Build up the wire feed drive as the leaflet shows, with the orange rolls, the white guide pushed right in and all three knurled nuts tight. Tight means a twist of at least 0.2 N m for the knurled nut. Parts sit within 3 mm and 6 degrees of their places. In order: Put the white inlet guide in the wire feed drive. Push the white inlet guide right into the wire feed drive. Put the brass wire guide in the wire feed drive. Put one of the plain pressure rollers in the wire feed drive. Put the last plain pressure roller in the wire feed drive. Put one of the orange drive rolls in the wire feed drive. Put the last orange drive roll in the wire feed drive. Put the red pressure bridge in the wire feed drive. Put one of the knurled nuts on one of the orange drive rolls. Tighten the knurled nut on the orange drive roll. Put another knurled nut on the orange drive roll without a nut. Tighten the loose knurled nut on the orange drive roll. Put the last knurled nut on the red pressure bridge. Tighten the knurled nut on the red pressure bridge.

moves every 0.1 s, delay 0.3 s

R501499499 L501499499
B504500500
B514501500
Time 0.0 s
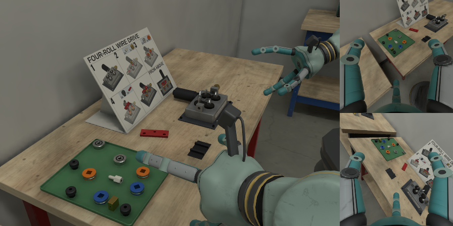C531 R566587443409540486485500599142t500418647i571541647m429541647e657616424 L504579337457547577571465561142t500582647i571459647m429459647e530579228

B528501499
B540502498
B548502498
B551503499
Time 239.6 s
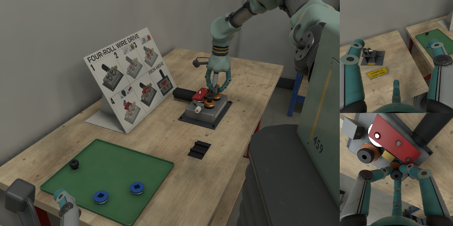C531 R543633519499600500536501593021t500481646i518505646m487512646e580531476 L452579302434547558546465582142t500582647i571459647m429459647e517574206

hold
hold
Rt501510496i486496494m511489494
R502497499t500502499i497499499m502498499
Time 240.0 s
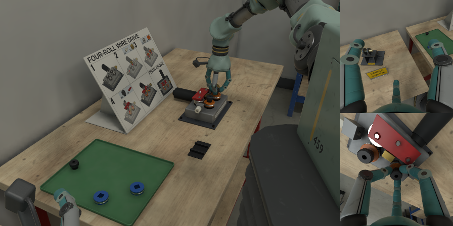C531 R543633519499600500534501594021t500481646i517506646m486511646e580531476 L452579302434547558546465582142t500582647i571459647m429459647e517574206

R501495499t500499500i501500500m499501500
R501494499t500498500i502502500m497500500
Rt500497500i502502500m496501500
Rt500494500i504504500m494502500
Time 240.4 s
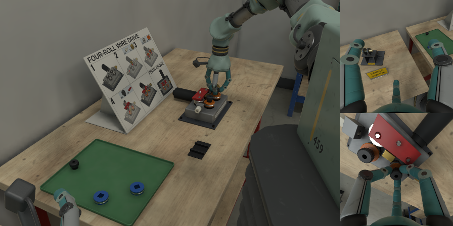C531 R543633519499600500533501594022t500481646i518506646m486512646e580531476 L452579302434547558546465582142t500582647i571459647m429459647e517574206

Rt500494500i504505500m494502500
Rt500496500m495501500
Ri502503500
Ri501502500m498500500
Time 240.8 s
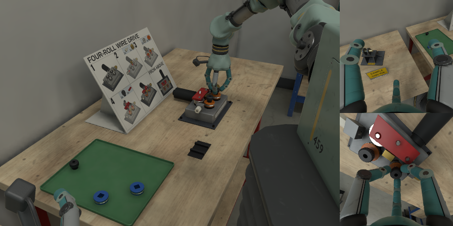C531 R543632519499600500534501594029t500477646i521508646m482513646e580531476 L452579302434547558546465582142t500582647i571459647m429459647e517574206

R501497498t500498500i502502500m498500500
R501490498
R500481496501499500500
R492475487504497501500
R483474474507493501500m499500500
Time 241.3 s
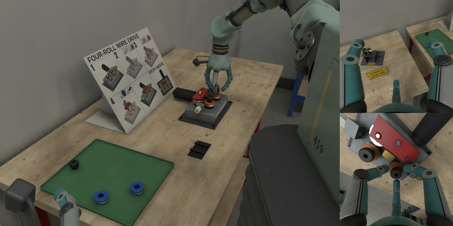C531 R543632519499600500534501594039t500473646i524513646m477514646e580531476 L452579302434547558546465582142t500582647i571459647m429459647e517574206

R474480463512488503500
R469487456516483504500
R466493453519480505500
R467497452519477505500
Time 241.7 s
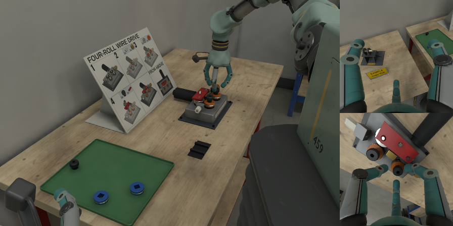C531 R541627516499600503531498595042t500471646i525514646m476514646e581525474 L453579302434547558546465582142t500582647i571459647m429459647e517574206

R469499453518475504500e482484494
R471500456517474503500e497502501
R472499458517473503500e510519507
R466498454519464501500e508530511
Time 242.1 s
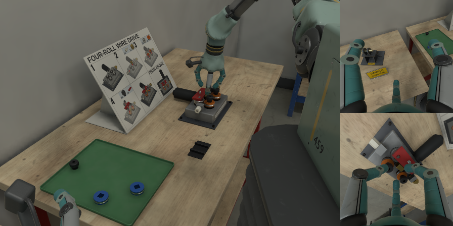C531 R532624504494598520514481597042t500471646i526514646m475514647e577513471 L452579302434547558546465582142t500582647i571459647m429459647e517574206

R457498445522453498500e499539514
R447498436524443494500
R442498432525439492500
R439497432524438490500
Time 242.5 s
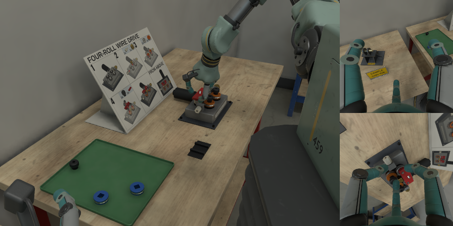C531 R523624491484593534487464592042t500471646i526514646m475514647e578515471 L452579302434547558546465582142t500582647i571459647m429459647e516574206

R438497434523438489500
R437497437524438489500e485621502
R435498441527439490500e478628491
R432498445529440491500
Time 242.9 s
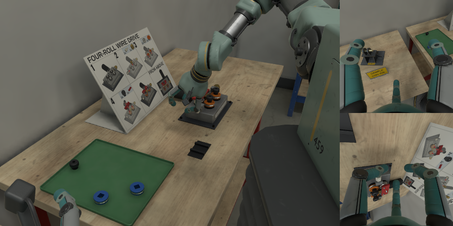C531 R505624472468585541436448557042t500471646i526514646m475514647e573532476 L452579302434547558546465582142t500582647i571459647m429459647e516574206

R427498448529440490500
R423498452525440483500
R420497456519440474500
R420497461514441468500
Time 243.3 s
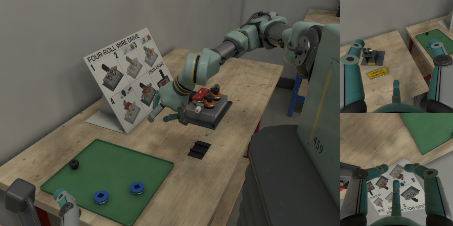C531 R485624454452580536413451493042t500471646i526514646m475514647e568567476 L453579302434547558546465582142t500582647i571459647m429459647e516574206

R421497465509443465500
R425498469506447467500
R433501472502455471500
R440505475500463475500
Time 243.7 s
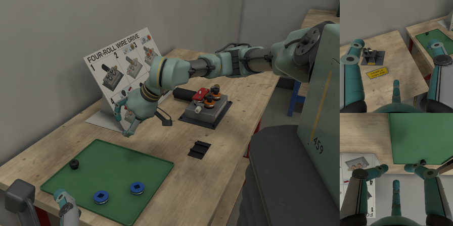C531 R461625441452584524428478434042t500471646i526514646m475514647e547585466 L452579302434547558546465582142t500582647i571459647m429459647e516574206

R448510479498470478500
R458516483498476480500
R466521486497480483500
R474526489497484485500
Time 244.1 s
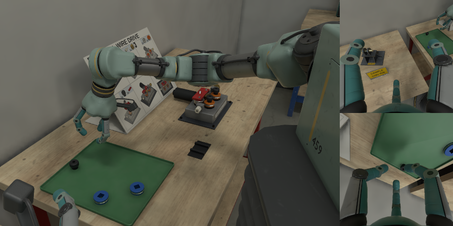C531 R440626432475596508466499406042t500471646i526514646m475514647e519584451 L452579302434547558546465582142t500582647i571459647m429459647e516574206

R483528493498489489500
R492527496499493493500
R498520499
hold
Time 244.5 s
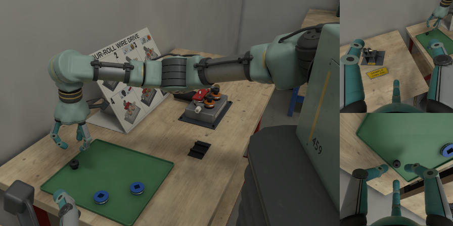C531 R427632427494600501490500401042t500471646i526514646m475514647e501581434 L452579302434547558546465582142t500582647i571459647m429459647e517574206

hold
R503501501
hold
hold
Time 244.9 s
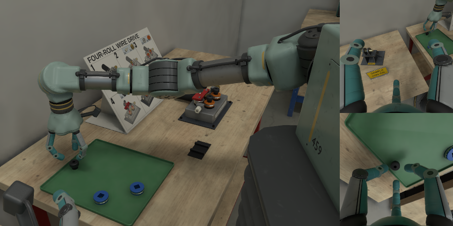C531 R425639425500600500496500400042t500471646i526514646m475514647e496580426 L452579301434547558546465581142t500582647i571459647m429459647e517574206

hold
hold
hold
R503498501
hold
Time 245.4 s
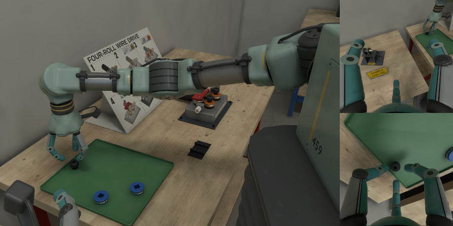C531 R425640426500600500496500400042t500471646i526514646m475514647e496580426 L452579302434547558546465581142t500582647i571459647m429459647e517574206

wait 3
R503503500
R503508501
R503513501500500499500
R503516502
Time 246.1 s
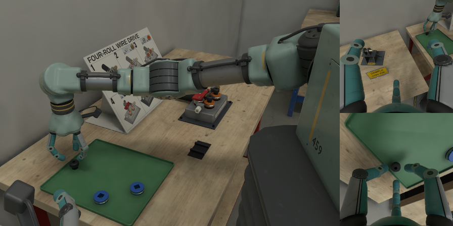C531 R425640426500600500496500400042t500471646i526514646m475514647e496580426 L452579302434547558546465581142t500582647i571459647m429459647e517574206

R502515501
R502513501
R502509500
R502506500t500504500i497499500m504498500
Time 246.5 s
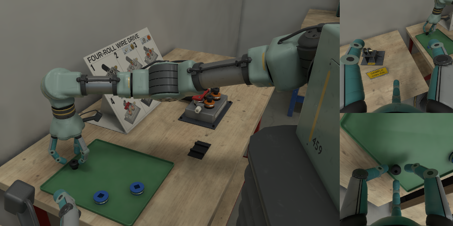C531 R425644426501600500496500400042t500471646i526514646m475514647e496581425 L452579302434547558546465581142t500582647i571459647m429459647e517574206

Rt500511500i490495500m509495500
Rt500506498i492496497m509495497
Rt500502500i499500500m502499500
Rt500503500i497498500m503499500
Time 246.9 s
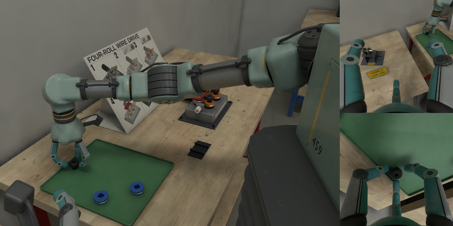C531 R425647427501600500496500400039t500473646i524514646m476513647e496582423 L452579302434547558546465581142t500582647i571459647m429459647e517574206

Rt500505499i495497499m506497498
Rt500515493i481489490m519489489
Rt500524487i470483480m530483479
Rt500524486i470483478m530483478
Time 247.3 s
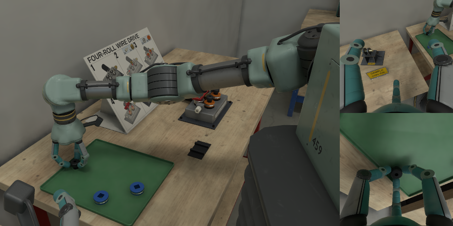C531 R425648427501600500496500400026t500479646i519511646m482510646e496582423 L452579302434547558546465581142t500582647i571459647m429459647e517574206

Rm529483479
hold
R503496500
R503489500
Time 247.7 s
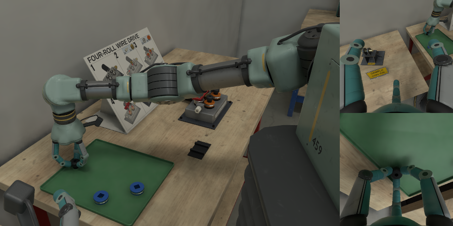C531 R425648427501600500496500400020t500482645i517509645m485509645e496582423 L452579302434547558546465581142t500582647i571459647m429459647e517574206

R503478500500500501500
R506462500501499503500
R511450502502498506500
R521450505503497510500
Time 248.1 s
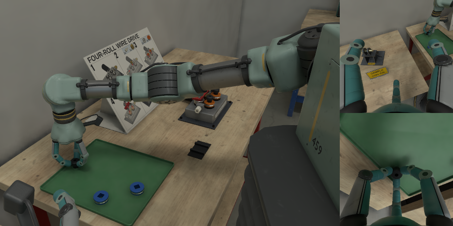C531 R425647427501600500496500400020t500482645i517509645m485509645e496582423 L452579302434547558546465581142t500582647i571459647m429459647e517574206

R530458508505496513500
R537467510506496515500
R541472511506495517500
R549478513509493519500
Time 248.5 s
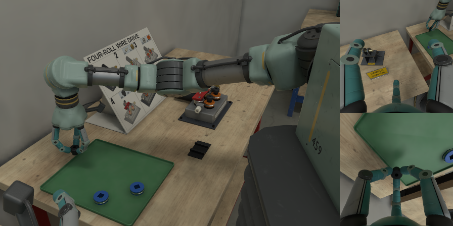C531 R428633427494600502497502400020t500482645i517509645m485509645e500582432 L452579301434547558546465581142t500582647i571459647m429459647e517574206

R557484516511491521500
R566489519516489522500e579507551
R576494524521487524500
R582496529526486522500
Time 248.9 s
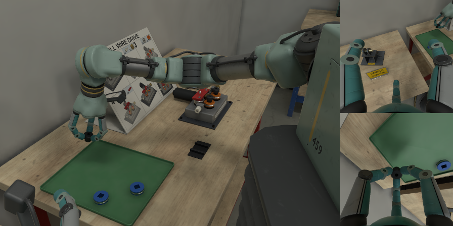C531 R439625431475596510502510401020t500482645i517509645m485509645e516584448 L452579302434547558546465581142t500582647i571459647m429459647e517574206

R584497536528485515500i470485479m527482480
R581496542527485505500
R576497550524486493500
R571497557521487485500
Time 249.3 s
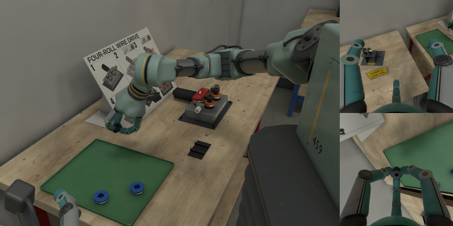C531 R461624440451584525509534406020t500482645i517509645m485509645e542585465 L453579302434547558546465581142t500582647i571459647m429459647e517574206

R566498563519488480500
R562498568518489479500
R559497572514488476500
R555497574508488474500i472483479m529483479
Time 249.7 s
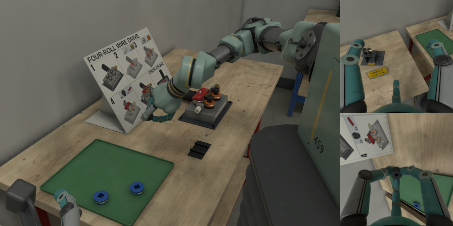C531 R484623456450578538524555420020t500482645i515510645m484508645e565566476 L453579302434547558546465581142t500582647i571459647m429459647e517574206

R548497570500488474500
R542496563492489474500
R536496557488489477500
R531495552485490480500
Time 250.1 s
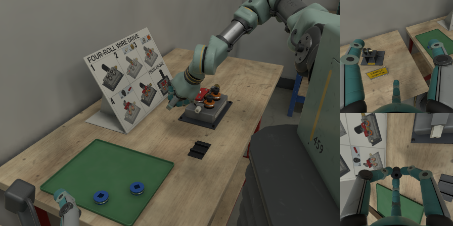C531 R502623477465583544548556432020t500482645i515510645m484508645e574538477 L452579302434547558546465581142t500582647i571459647m429459647e517574206

R527494549484491484500e495482494
R525494548484492486500e504504501
R527495548482492487500e510524507
R530497550479492488500
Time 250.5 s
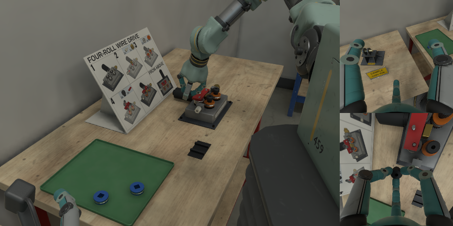C531 R514624495484594531566533433020t500482645i516510645m484508645e575520473 L452579302434547558546465582142t500582647i571459647m429459647e516574206

R528502544479493490500i472482479m529485479
R522507533483495494500
R514509519
R508506509
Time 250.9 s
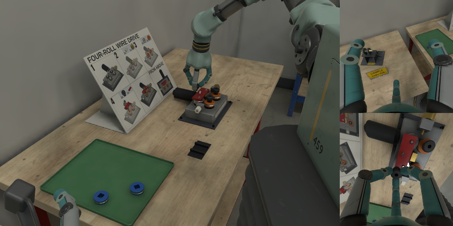C531 R523623510496599512574511434020t500482645i516510645m484508645e577523474 L453579302434547558546465581142t500582647i571459647m429459647e516574206

R504502503499499499500
hold
hold
hold
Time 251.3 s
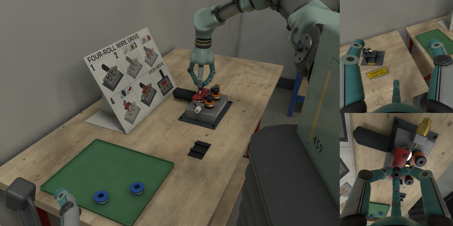C531 R527626517499600500577500436020t500482645i516509645m484508645e576533476 L452579302434547558546465582142t500582647i571459647m429459647e517574206

hold
hold
hold
R500498498
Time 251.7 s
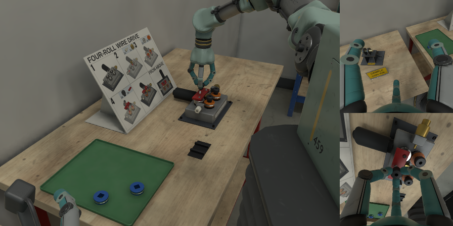C531 R527626517500600500577500436020t500482645i516509645m484508645e576534477 L452579302434547558546465582142t500582647i571459647m429459647e517574206

hold
R500498498
hold
hold
hold
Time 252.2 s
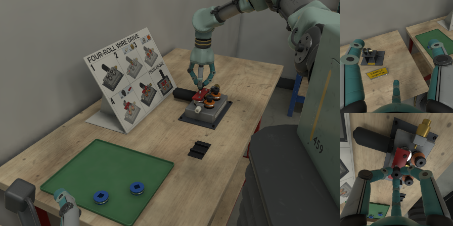C531 R527626517500600500577500436020t500482645i516509645m484508645e576534477 L452579302434547558546465582142t500582647i571459647m429459647e517574206

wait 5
R501499499501500500500
R501500499502500500500i472481479m529485480
R501501499
R501503499
R501504499
R501505499
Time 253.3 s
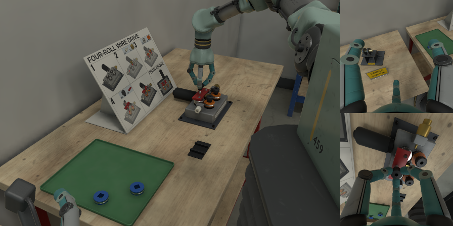C531 R527626517500600501577501436020t500482645i516509645m485508645e576534477 L452579302434547558546465582142t500582647i571459647m429459647e517574206

R501504499
R502504499i470483478
R502505499
R502506499
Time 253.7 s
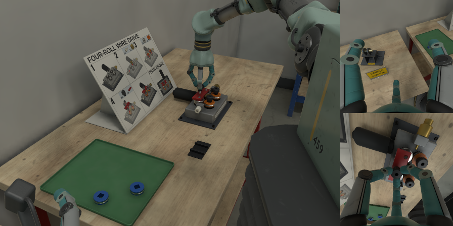C531 R527628517500600501577501436020t500482645i518508645m486509645e575535477 L452579302434547558546465582142t500582647i571459647m429459647e517574206

R501499499
Ri469484478m526484482
hold
hold
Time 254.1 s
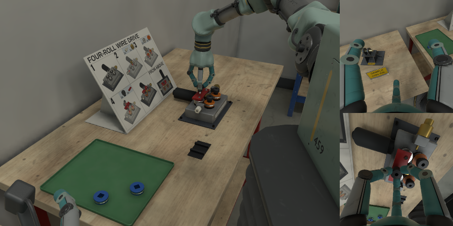C531 R527628517500600502577501436020t500482645i518508645m486509644e575536477 L453579302434547558546465581142t500582647i571459647m429459647e517574206

Rm527483481
hold
hold
R501497499
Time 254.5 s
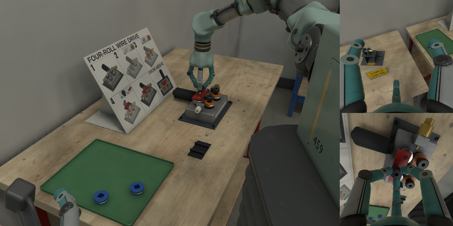C531 R527628517500600501577501436020t500482645i517509645m485509645e575536477 L452579302434547558546465582142t500582647i571459647m429459647e516574206

R501496499
hold
hold
R501498499
R501501498
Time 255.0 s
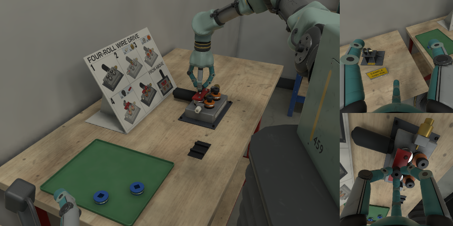C531 R527628517500600501577501436020t500482645i517509645m485509645e575535477 L452579302434547558546465582142t500582647i571459647m429459647e516574206

R501503498
R502505498
R502506498499500500500
hold
